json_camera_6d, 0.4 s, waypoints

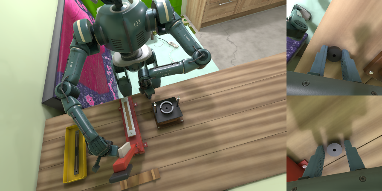R -161 314 762, 12 51 85, -99 -4 17, 38. L 32 1 920, 14 50 85, 54 69 -49, 27. Base. Camera 803, -13 -51 -85
{"right": {"position": [-0.161, 0.314, 0.762], "rotation": [-0.120, 0.859, -0.497, -0.985, -0.040, 0.167], "gripper": 0.038}, "left": {"position": [0.032, 0.001, 0.920], "rotation": [0.832, -0.527, 0.175, 0.538, 0.686, -0.490], "gripper": 0.027}, "base": [0.000, 0.000, 0.000]}

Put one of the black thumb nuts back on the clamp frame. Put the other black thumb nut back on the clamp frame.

{"right": {"position": [-0.161, 0.314, 0.761], "rotation": [-0.121, 0.859, -0.498, -0.985, -0.042, 0.168], "gripper": 0.022}, "left": {"position": [0.033, 0.000, 0.919], "rotation": [0.832, -0.523, 0.182, 0.539, 0.688, -0.487], "gripper": 0.022}, "base": [0.000, 0.000, 0.000]}
